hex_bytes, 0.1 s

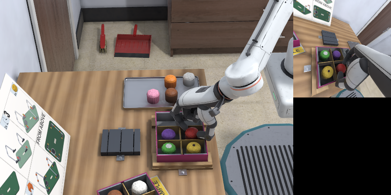R 120 1011 1024, -2 100 -5, -77 2 64, 20, tips 24 37 155, 24 94 157, 9 63 91, -14 60 82, -31 58 74. Camera 1051, -1 64 76, 100 2 0

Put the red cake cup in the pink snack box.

800800800800800800D9F8007E680080081A800800800800800800800800800800
